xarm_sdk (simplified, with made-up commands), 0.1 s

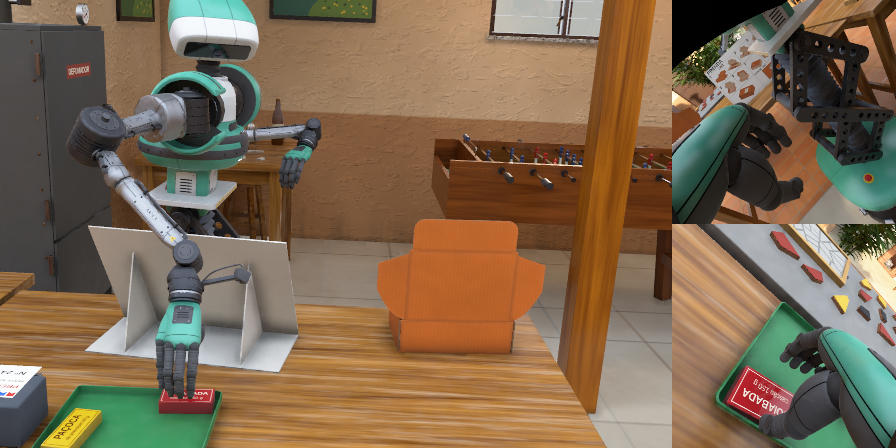R 165 -738 843, 0 0 -100, 14 -99 0, 66, tips 15 6 125, 21 87 125, 4 88 126, -12 88 122, -27 89 109. L 182 388 968, -9 -25 -96, 30 92 -27, 38, tips 15 -21 124, 21 -73 126, 4 -74 125, -13 -74 122, -27 -76 110. Base. Camera 491 -1904 1461, -6 96 -26, 100 8 4
right.set_servo_cartesian([165.0, -738.2, 843.4, 179.9, 0.1, 7.9])
right.set_gripper_position(585)
right.move_thumb(15.2, 6.4, 124.7)
right.move_index(21.0, 87.1, 125.4)
right.move_middle(3.8, 87.9, 125.9)
right.move_ring(-12.3, 88.1, 121.8)
right.move_little(-27.3, 88.9, 109.3)
left.set_servo_cartesian([181.7, 387.6, 968.2, -164.4, -0.5, 161.7])
left.set_gripper_position(335)
left.move_thumb(14.8, -20.6, 124.4)
left.move_index(21.3, -73.2, 125.6)
left.move_middle(3.6, -73.5, 125.5)
left.move_ring(-12.6, -73.8, 121.7)
left.move_little(-27.0, -76.1, 109.5)
base.move(0.0, 0.0, 0.0)

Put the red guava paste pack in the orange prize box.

right.set_servo_cartesian([166.4, -741.3, 815.4, 179.8, 0.1, 7.9])
right.set_gripper_position(583)
right.move_thumb(15.3, 6.1, 124.7)
right.move_index(21.4, 87.2, 125.1)
right.move_middle(3.8, 87.1, 125.7)
right.move_ring(-12.3, 88.0, 121.8)
right.move_little(-27.7, 89.4, 109.4)
left.set_servo_cartesian([182.0, 387.4, 968.4, -164.4, -0.5, 161.7])
left.set_gripper_position(336)
left.move_thumb(14.9, -20.4, 124.4)
left.move_index(21.2, -72.4, 125.6)
left.move_little(-27.0, -76.2, 109.5)
